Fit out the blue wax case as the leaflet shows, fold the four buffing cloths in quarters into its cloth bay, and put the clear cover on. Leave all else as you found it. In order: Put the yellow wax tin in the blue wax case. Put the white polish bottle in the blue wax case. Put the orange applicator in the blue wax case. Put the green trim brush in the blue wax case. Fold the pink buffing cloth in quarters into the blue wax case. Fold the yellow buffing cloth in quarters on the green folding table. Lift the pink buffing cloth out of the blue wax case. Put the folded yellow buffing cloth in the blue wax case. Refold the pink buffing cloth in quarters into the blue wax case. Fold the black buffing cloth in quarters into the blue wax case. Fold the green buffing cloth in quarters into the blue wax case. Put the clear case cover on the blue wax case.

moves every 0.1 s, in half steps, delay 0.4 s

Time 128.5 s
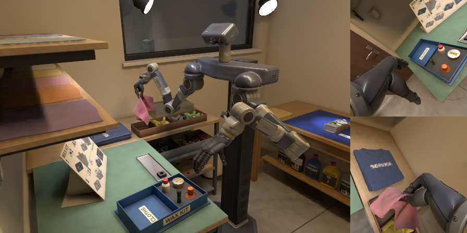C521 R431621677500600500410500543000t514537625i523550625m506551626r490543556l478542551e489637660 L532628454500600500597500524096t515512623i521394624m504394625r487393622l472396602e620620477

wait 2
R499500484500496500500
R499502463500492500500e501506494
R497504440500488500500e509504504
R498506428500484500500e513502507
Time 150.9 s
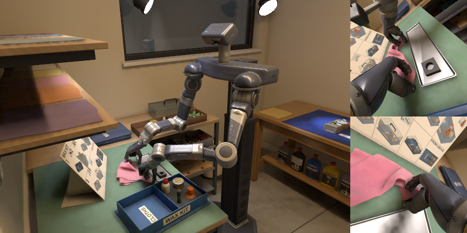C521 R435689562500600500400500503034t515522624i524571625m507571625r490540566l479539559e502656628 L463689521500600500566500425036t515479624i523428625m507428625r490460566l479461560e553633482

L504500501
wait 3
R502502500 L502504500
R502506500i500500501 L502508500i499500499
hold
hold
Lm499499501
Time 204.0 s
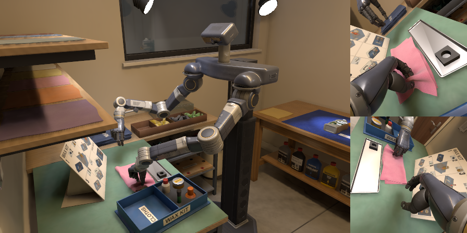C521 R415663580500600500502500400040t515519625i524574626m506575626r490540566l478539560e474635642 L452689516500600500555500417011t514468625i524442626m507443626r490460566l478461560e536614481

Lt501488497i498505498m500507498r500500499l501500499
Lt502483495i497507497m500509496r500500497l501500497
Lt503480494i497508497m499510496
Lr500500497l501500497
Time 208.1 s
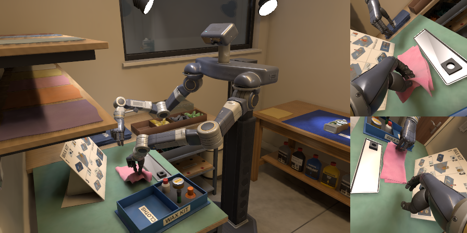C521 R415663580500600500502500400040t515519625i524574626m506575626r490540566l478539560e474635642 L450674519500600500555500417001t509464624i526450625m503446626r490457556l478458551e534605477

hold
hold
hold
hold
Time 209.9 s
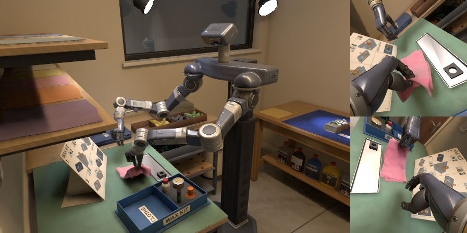C521 R415663580500600500502500400040t515519625i524574626m506575626r490540566l478539560e474636642 L449668520500600500555500417001t510464625i525450625m506446626r490457556l478458551e536614480

L493460513500494500500t507474490i495511495m499514493e489490504
L489446516500492500500e484474499
L488440518500492502500
L488442518500492502500
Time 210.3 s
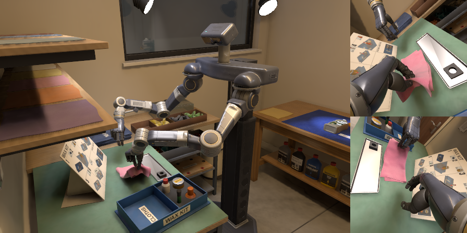C521 R415663580500600500502500400040t515519625i524574626m506575626r490540566l478539560e474636642 L449667520500600500555500417001t510464625i526450626m507446626r490457556l478458551e536620484

L488444518500492500500
L488442518500492500500
L491442515500492500500
L492440511500490500500
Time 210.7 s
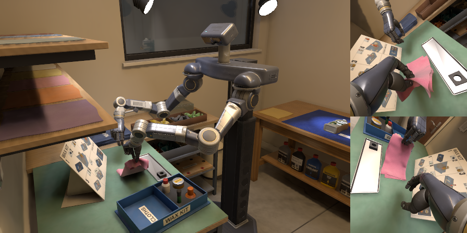C521 R415663580500600500502500400040t515519625i524574626m506575626r490540566l478539560e474636642 L445655524500600500561500421001t511464625i524450625m510446626r490457556l478458551e533615483

L495438503500484500500
L499438494500478500500e498466487
L503440486500474500500e505468483
L505440485500474500500e503470486
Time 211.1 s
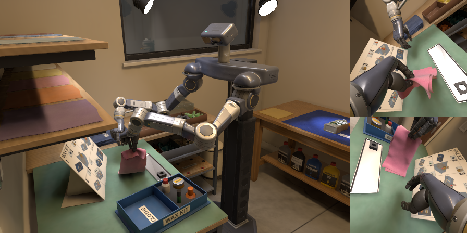C521 R415663580500600500502500400040t515519625i524574626m506575626r490540566l478539560e474636642 L443642528500600500566500425001t511464625i524450625m510446626r490457556l478458551e529609484

L505440483500474500500e503466486
L503440482500476500500
L505442483500476500500
L508446481500474500500
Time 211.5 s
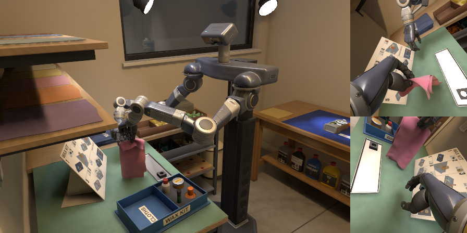C521 R415663580500600500502500400040t515519625i524574626m506575626r490540566l478539560e474636642 L442631526500600500577500436001t510464625i524451625m510446626r490457556l478458551e530602481

L511456476500474500500
L516466473500476500500
L521480465500476500500
L524490462500474500500
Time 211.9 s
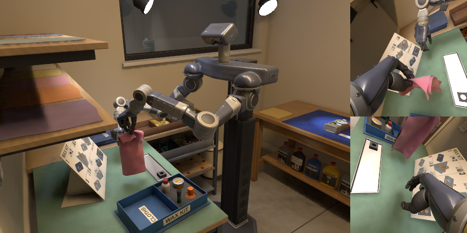C521 R415663580500600500502500400040t515519625i524574626m506575626r490540566l478539560e474636642 L443618522500600500588500452001t509464625i524451625m510446626r490457556l478458551e530595478

L526496460500474500500
L528498461500476500500e529498477
L529498459498476500500e529492477
L529498459498474500500
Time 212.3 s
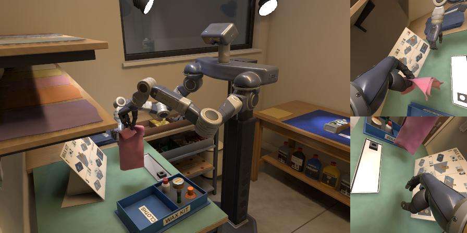C521 R415663580500600500502500400040t515519625i524574626m506575626r490540566l478539560e474636642 L446612516500600500595500470000t508464624i524451625m510446626r490457556l478458551e535593474

L528498461500474500500
L526498460500474500500
L527498458500476500500
L529498459500476500500
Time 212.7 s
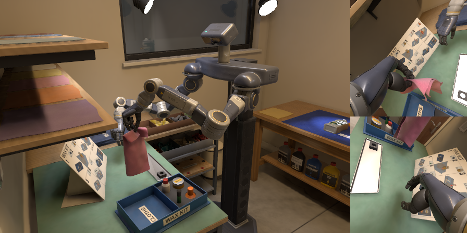C521 R415663580500600500502500400040t515519625i524574626m506575626r490540566l478539560e474636642 L451612507500600499599500489000t508464624i524452625m510446626r490457556l478458551e541592469

L528496461500474500500
L528496461500474500500e523492488
L526498460500476500500e523490488
L526498460498476500500
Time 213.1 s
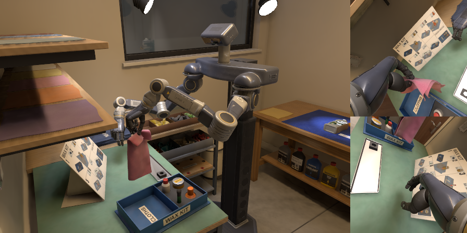C521 R415663580500600500502500400040t515519625i524574626m506575626r490540566l478539560e474636642 L457612497500600500599500510000t507463624i523453624m510446626r490457556l478458551e547593466

L528498461498474500500
R502498500 L528498461500474500500t511475491
L528498461500474498500
L526498460500474500500
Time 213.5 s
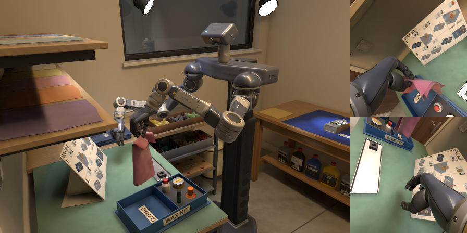C521 R415663580500600500502500400040t515519625i524574626m506575626r490540566l478539560e474636642 L462612489500600500596500527000t506463624i523453624m510446626r490457556l478458551e553592463

L526498460500476500500
L528502461500476500500
L527512467500478500500e524502492
L528526471500484500500
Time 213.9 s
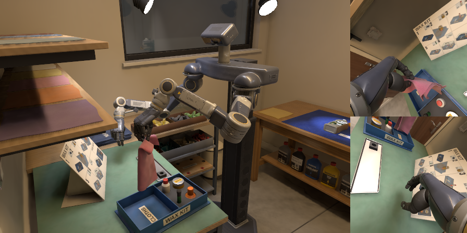C521 R415663580500600500502500400040t515519625i524574626m506575626r490540566l478539560e474636642 L467611480500600500589500545000t506463624i523453624m510446626r490457556l478458551e557592461

L527540477500490500500
L525550485
L520546490
L515534495
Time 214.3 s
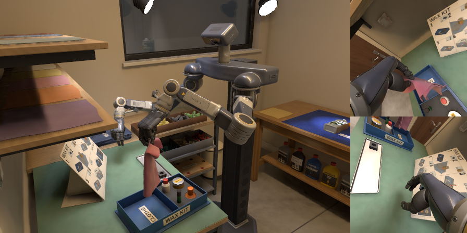C521 R415663580500600500502500400040t515519625i524574626m506575626r490540566l478539560e474636642 L474614472500600500580500560000t505462624i523454624m510446626r490457556l478458551e563593460

L510520500
hold
hold
L502498500
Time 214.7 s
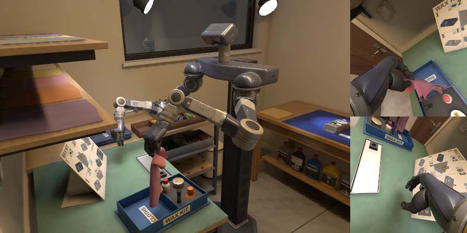C521 R415663580500600500502500400040t515519625i524574626m506575626r490540566l478539560e474636642 L477623469500600500578500562000t505462624i523454624m510446626r490457556l478458551e568600459

hold
hold
hold
hold
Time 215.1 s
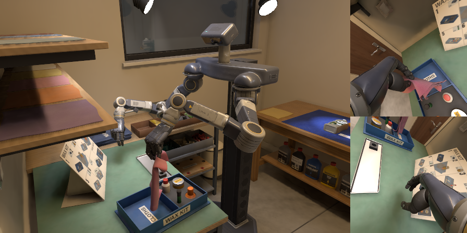C521 R415663580500600500502500400040t515519625i524574626m506575626r490540566l478539560e474636642 L478625469500600500579500562000t505462624i523454624m510446626r490457556l478458551e569601459

hold
hold
hold
hold
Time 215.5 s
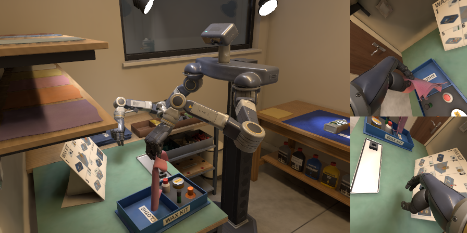C521 R415663580500600500502500400040t515519625i524574626m506575626r490540566l478539560e474636642 L478625469500600500579500562000t505462624i523454624m510446626r490457556l478458551e569601459

hold
hold
hold
hold
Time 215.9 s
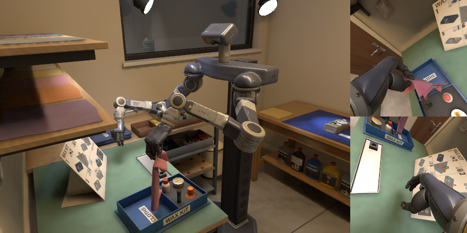C521 R415663580500600500502500400040t515519625i524574626m506575626r490540566l478539560e474636642 L478625469500600500579500562000t505462624i523454624m510446626r490457556l478458551e569601459

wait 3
L504500501500496500500
L504500499500490500500
L504502501500484500500e487492502
L504502501500480500500
L506502501500478500500
L506502501500478500500
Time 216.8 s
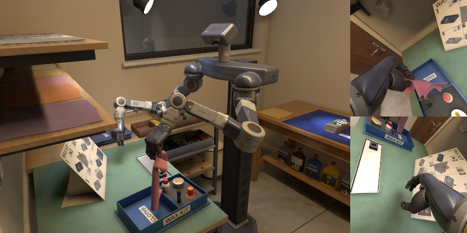C521 R415663580500600500502500400040t515519625i524574626m506575626r490540566l478539560e474636642 L478625469500600500577500564000t505462624i523454624m510446626r490457556l478458551e569601460

L506502499498478500500
L506504499498478500500
L506502501500478500500
L506502501500478500500e483494503
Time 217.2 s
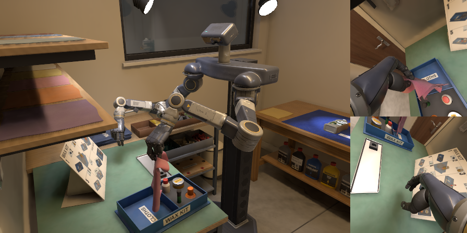C521 R415663580500600500502500400040t515519625i524574626m506575626r490540566l478539560e474636642 L479626469500600500567500575000t505462623i523454624m510446626r490457556l478458551e566600460

L504502499500478500500
L506502499500478500500
L506502499500478500500
L506504501500478500500
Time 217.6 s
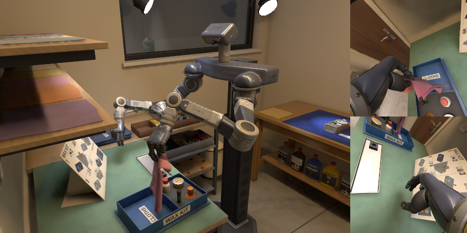C521 R415663580500600500502500400040t515519625i524574626m506575626r490540566l478539560e474636642 L480626468500600500553500585000t504462623i523455624m510446626r490457556l478458551e563599461

L506504501500478500500
L506504501500480500500
L506512501500486500500
L507520504500492500500
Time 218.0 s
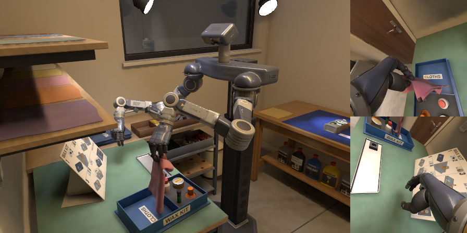C521 R415663580500600500502500400040t515519625i524574626m506575626r490540566l478539560e474636642 L480627468500600500539500592000t504461623i523455624m510446626r490457556l478458551e559599462

L505520503e502504500
L504512501
hold
hold
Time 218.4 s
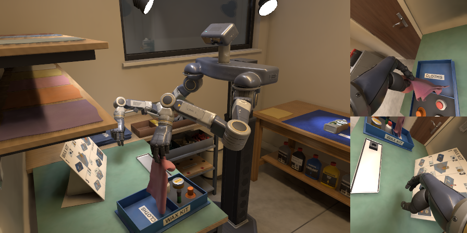C521 R415663580500600500502500400040t515519625i524574626m506575626r490540566l478539560e474636642 L481630469500600500526500597000t504461623i523455623m510446626r490457556l478458551e557601463

hold
hold
hold
hold
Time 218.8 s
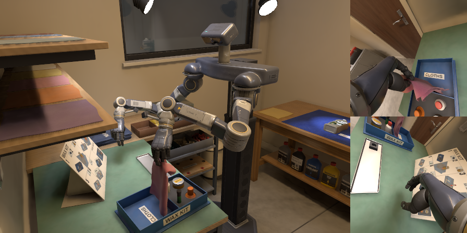C521 R415663580500600500502500400040t515519625i524574626m506575626r490540566l478539560e474636642 L482632469500600500526500597000t503461623i523455623m510446626r490457556l478458551e558601463

hold
hold
hold
hold
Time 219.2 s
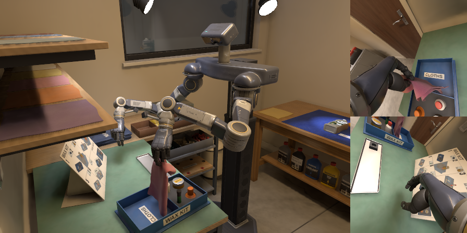C521 R415663580500600500502500400040t515519625i524574626m506575626r490540566l478539560e474636642 L482632469500600500526500597000t503461623i523455623m510446626r490457556l478458551e558601463

hold
hold
hold
hold
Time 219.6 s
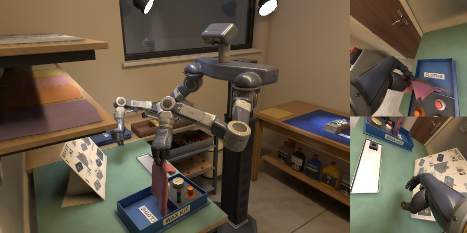C521 R415663580500600500502500400040t515519625i524574626m506575626r490540566l478539560e474636642 L482632469500600500526500597000t503461623i523455623m510446626r490457556l478458551e558601463

hold
hold
hold
hold
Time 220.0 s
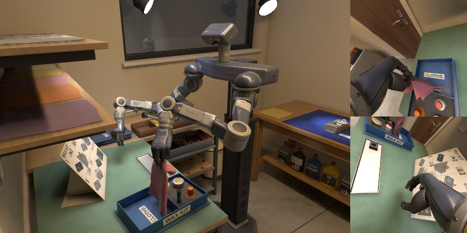C521 R415663580500600500502500400040t515519625i524574626m506575626r490540566l478539560e474636642 L482632469500600500526500597000t503461623i523455623m510446626r490457556l478458551e558601463

L500506498
L495512495
L492518490
L490522488
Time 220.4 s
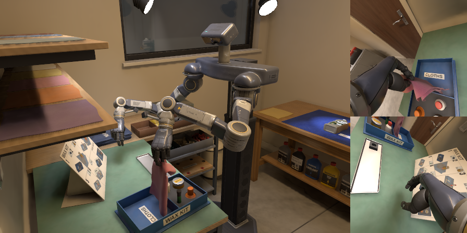C521 R415663580500600500502500400040t515519625i524574626m506575626r490540566l478539560e474636642 L482632469500600500526500597000t503461623i523455623m510446626r490457556l478458551e558601463

L489526486
L488526487
L488524487500502500500
L486526487500506500500
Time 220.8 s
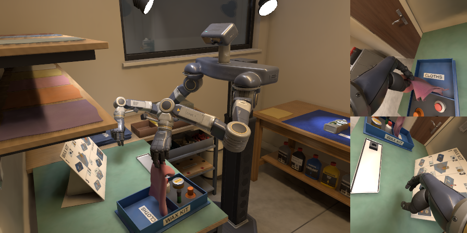C521 R415663580500600500502500400040t515519625i524574626m506575626r490540566l478539560e474636642 L480636466500600500526500597000t503461623i523455623m510446626r490457556l478458551e558603463

L484526489500510500500
L484524489500510502500
L486522489500510502500
L488524489500510500500e500500500
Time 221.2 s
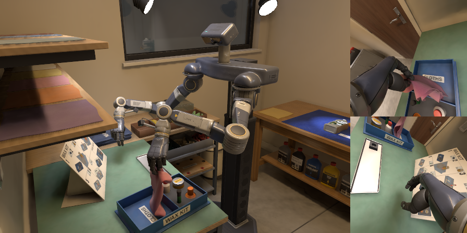C521 R415663580500600500502500400040t515519625i524574626m506575626r490540566l478539560e474636642 L477641464500600500527500596000t504461623i523455623m510446626r490457556l478458551e557605464

L486524489500510500500e498502502
L486522487500510502500e497506504
L486522489500510502500
L486522489500510500500
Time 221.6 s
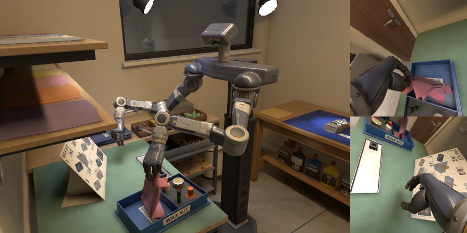C521 R415663580500600500502500400040t515519625i524574626m506575626r490540566l478539560e474636642 L473647461500600500535500594000t504461623i523455624m510446626r490457556l478458551e558607464

L485524491500510500500
L486524489500510502500
L486524487500510502500
L486522487500510500500
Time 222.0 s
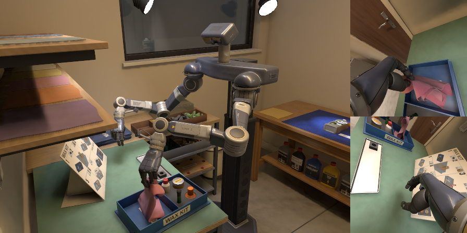C521 R415663580500600500502500400040t515519625i524574626m506575626r490540566l478539560e474635642 L469653458500600500543500591000t504461623i523455624m510446627r490457556l478458551e557608465

L486524489500510500500
L484526489500510502500
L484526489500510502500
L486524489500510500500
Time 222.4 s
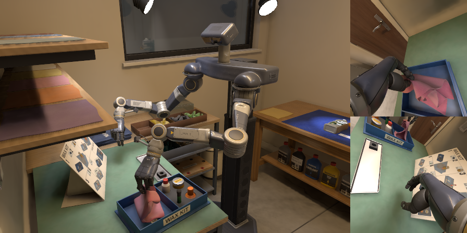C521 R415663580500600500502500400040t515519625i524574626m506575626r490540566l478539560e474635642 L466658456500600500548500587000t504461623i523455624m510446627r490457556l478458551e557610466

L486522489500510500500
L486522489500510502500e489500504
L486524489500510502500
L486522489498510500500
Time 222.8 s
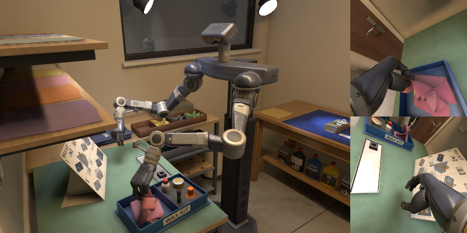C521 R415663580500600500502500400040t515519625i524574626m506575626r490540566l478539560e474635642 L462663453500600500555500583000t504461623i523455624m510445627r490457556l478458551e556612467

L489516492500508500500
L495510495500506502500
L498504498
hold
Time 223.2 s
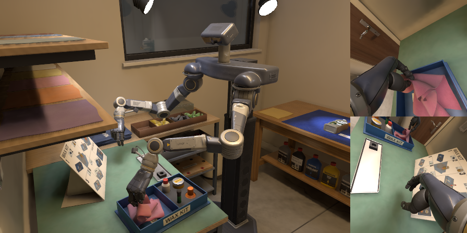C521 R415663580500600500502500400040t515519625i524574626m506575626r490540566l478539560e474635642 L458670450501600500562500578000t505461623i523455624m510445627r490457556l478458551e554612468

L502498500
hold
hold
hold
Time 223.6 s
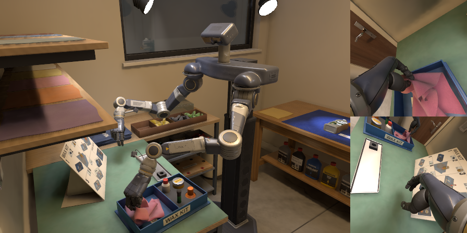C521 R415663580500600500502500400040t515519625i524574626m506575626r490540566l478539560e474635642 L456671450500600500564500577000t505462623i523455624m510445627r490457556l478458551e553613469

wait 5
R503498505500502500500 L507486505
R505496507 L512472511500498500500
R504494509500502500500 L519458516
R504494509500502500500 L524448521500498500500
R505496507500502500500 L524442521500496498500e511476486
R505496507500502500500 L524442521e511474486
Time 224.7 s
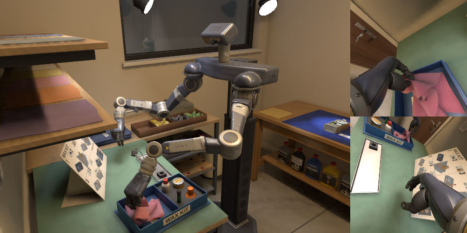C521 R416663580500600500501500400040t515519625i524574626m506575626r490540566l478539560e475636643 L457668451500600500564501577000t505461623i523455624m510445627r490457556l478458551e554612468

R502494509500502500500 L524444523500498500500e508480489
R502494509500502500500 L522442523502496500500e508476489
R504494511500504500500 L520442520
R506494513500504500500 L519442516
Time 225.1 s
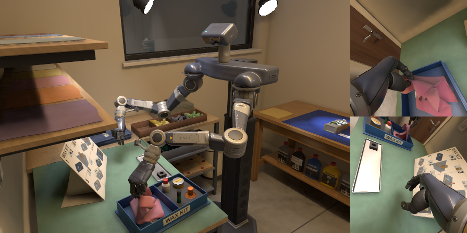C521 R416662582500600500500500400040t515519625i524574626m506575626r490540566l478539560e476636643 L462657455500600499562500578000t505461623i523455624m510445627r490457556l478458551e558608465

R506494513500504500500 L513442515500506500500
R506492511500504500500 L510438512500512500500
R506492513500504500500 L506436509500514498500
R506494513500504500500 L504436509500516498500e497462493
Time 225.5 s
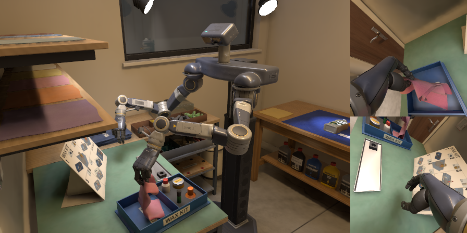C521 R416661585500600500497500400040t515519625i524574626m506575626r490540566l478539560e477637645 L467643460499600500561500579000t505461623i523455624m510445627r490457556l478458551e560604463

R506494513 L502434509500516500500
R506492513500504500500 L502434509500516500500
R506492513500504500500 L502436511500516500500
R503492515500504500500 L499440516500516500500
